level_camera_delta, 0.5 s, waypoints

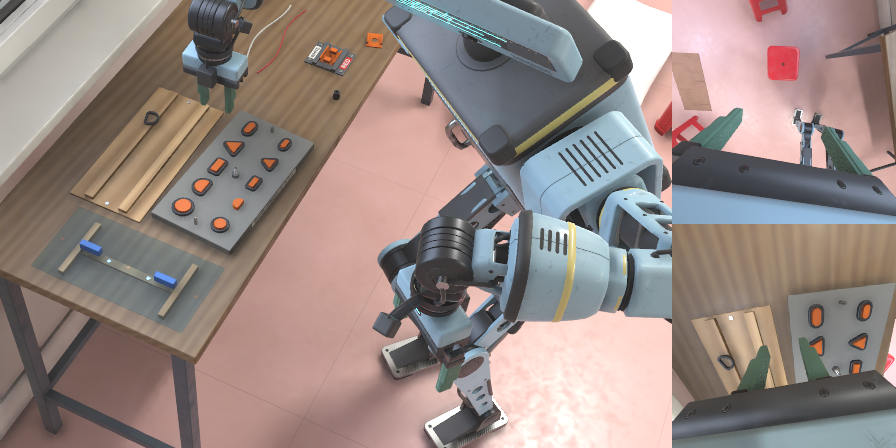R -132 1370 1374, 1 100 0, 93 -1 -37, 41. L 197 1149 707, 0 100 0, -44 0 90, 110. Base. Camera 1456, 5 78 62, 100 -7 0

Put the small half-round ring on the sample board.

R389511514500481501499 L500500500 B500500500
